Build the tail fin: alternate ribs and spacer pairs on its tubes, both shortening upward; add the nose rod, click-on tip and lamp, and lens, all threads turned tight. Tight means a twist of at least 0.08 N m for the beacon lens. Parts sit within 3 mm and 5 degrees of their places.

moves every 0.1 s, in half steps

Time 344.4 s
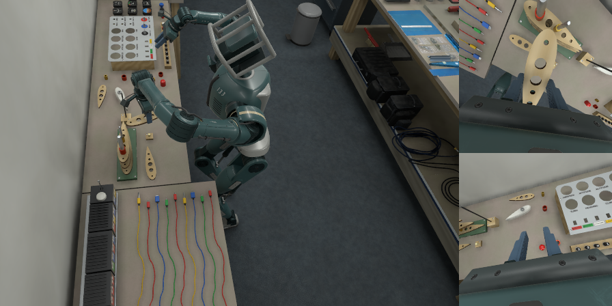C554 R436771604435575488482499598032e535755643 L442769480499600500446500584045e487706419

L481474491500462500500
L478484490500464500500
L475494489500462500500
L470504487500462500500
L467510486500462500500
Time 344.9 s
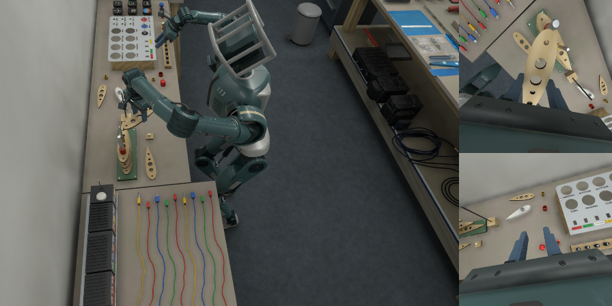C554 R436771604435575488482499598032e535754643 L435767477499600500420499561045e487703422

L467514486500462500500
L467514486500462500500
L467516486500462500500
L466516487500462500500
L465516485498462501500
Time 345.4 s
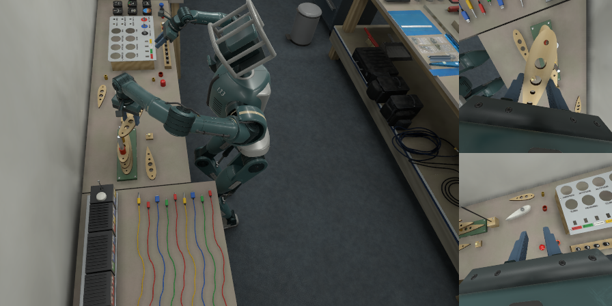C554 R436771604435575488482499598032e535754643 L426771473499600500404499529045e484706424

L467514484499462503500
L467514486501462502500
L467516486500462500500
L467516486500462500500
L469514485500464500500
